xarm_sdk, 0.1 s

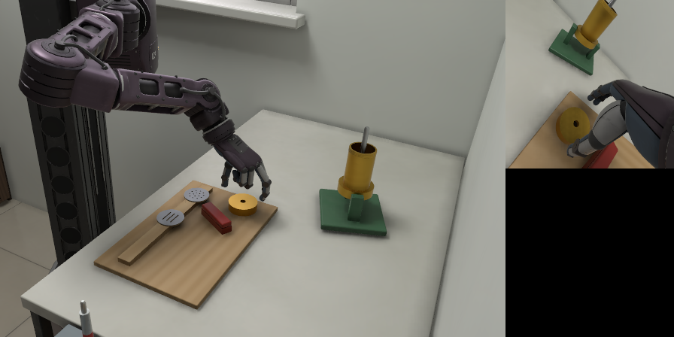R 357 -382 58, 1 0 -100, 90 -44 0, 74, tips 12 -4 104, 20 82 105, 5 83 105, -8 34 55, -18 33 50. Base. Camera 335 -1200 569, 4 87 -49, 100 -1 6
arm.set_servo_cartesian([357.3, -381.8, 58.5, 179.8, -0.2, 64.1])
arm.set_gripper_position(784)
arm.move_thumb(12.2, -4.1, 104.2)
arm.move_index(19.8, 82.4, 105.3)
arm.move_middle(5.2, 83.3, 105.3)
arm.move_ring(-8.4, 34.3, 55.2)
arm.move_little(-18.3, 32.8, 49.8)
base.move(0.0, 0.0, 0.0)

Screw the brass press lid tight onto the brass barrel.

arm.set_servo_cartesian([356.5, -381.0, 40.8, 179.7, -0.2, 64.1])
arm.set_gripper_position(785)
arm.move_thumb(12.3, -3.8, 104.0)
arm.move_index(19.8, 82.6, 105.3)
arm.move_ring(-8.5, 34.5, 55.3)
arm.move_little(-18.2, 32.9, 49.6)
base.move(0.1, 0.0, 0.0)
